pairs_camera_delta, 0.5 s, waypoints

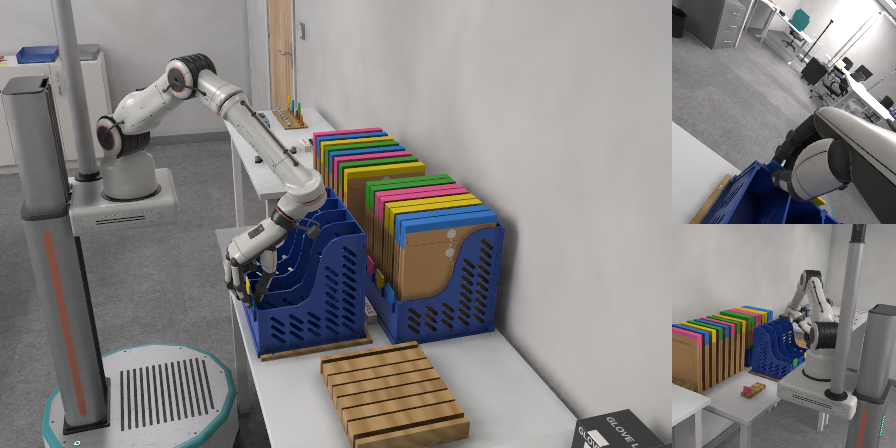R -201 176 1554, -5 91 42, -94 10 -33, 0, tips 21 55 176, 34 76 178, 8 74 178, -14 61 79, -31 59 73. Base. Camera 958, 0 -91 -42

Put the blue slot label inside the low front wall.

position x=+1 y=+2 z=+1 rotation rx=+0.0 ry=-0.1 rz=-0.1 grip=+1 thumb thumb_x=+0 thumb_y=+2 thumb_z=-1 index index_x=+0 index_y=+0 index_z=-1 middle middle_x=+0 middle_y=+0 middle_z=+0 ring ring_x=+0 ring_y=+0 ring_z=+0 little little_x=+1 little_y=+0 little_z=+0 | base forward=+0 left=+0 turn_left=+0.0
